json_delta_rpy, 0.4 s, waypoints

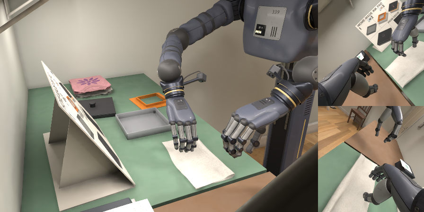R 588 131 50, 1 2 -100, 24 97 2, 48, tips 15 15 124, 21 79 125, 4 78 125, -13 79 121, -27 81 109. L 576 328 132, 16 -6 -99, -93 34 -17, 35, tips 15 -22 124, 21 -72 126, 4 -72 125, -13 -73 122, -28 -74 109. Camera 1016 711 483, -46 -79 -40, -86 51 -2

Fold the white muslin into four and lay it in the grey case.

{"right": {"position": {"x": -32.1, "y": -74.2, "z": -11.0}, "rotation": {"roll": 1.9, "pitch": 0.2, "yaw": 4.1}, "thumb": {"thumb_x": 0.6, "thumb_y": -0.1, "thumb_z": 0.0}, "index": {"index_x": 0.0, "index_y": -0.2, "index_z": 0.0}, "middle": {"middle_x": -0.1, "middle_y": 0.5, "middle_z": 0.5}, "ring": {"ring_x": 0.0, "ring_y": -0.4, "ring_z": 0.0}, "little": {"little_x": 0.1, "little_y": 0.2, "little_z": 0.0}}, "left": {"position": {"x": -0.1, "y": 0.1, "z": -0.3}, "rotation": {"roll": 0.1, "pitch": 0.0, "yaw": 0.0}, "grip": 0.36, "thumb": {"thumb_x": 0.2, "thumb_y": -0.2, "thumb_z": 0.0}, "index": {"index_x": 0.0, "index_y": -0.1, "index_z": 0.0}, "little": {"little_x": 0.0, "little_y": -0.2, "little_z": 0.0}}}
